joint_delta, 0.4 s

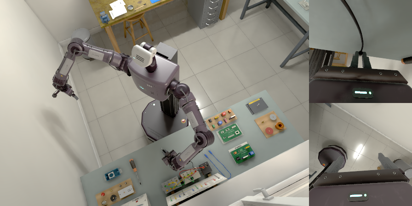R joints -33 129 -19 86 -33 35 111, 404 -591 211, 0 0 -100, 0 -100 0, 110. L joints 81 58 -133 84 -31 44 -168, 373 259 38, -24 -66 -71, 94 -34 0, 11. Torso joints 783. Base. Camera 585 482 1729, -28 -28 -92, -54 84 -9

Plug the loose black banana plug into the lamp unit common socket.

R498499501499501499500500 L674622537717303237548489 T501 B500500500
